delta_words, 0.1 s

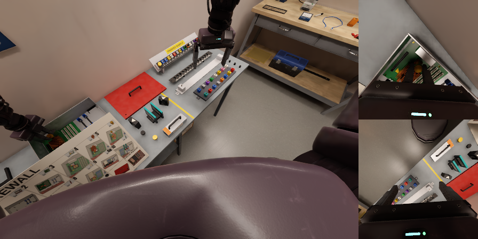R 123 325 441, 0 100 0, -99 0 -17, 110. L -675 598 237, 0 100 0, 4 0 100, 20. Base. Camera 663, 0 87 49, 100 0 0

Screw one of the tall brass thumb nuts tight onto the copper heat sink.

R right 0 L up 1 tipaway 0 open 11 B500500500
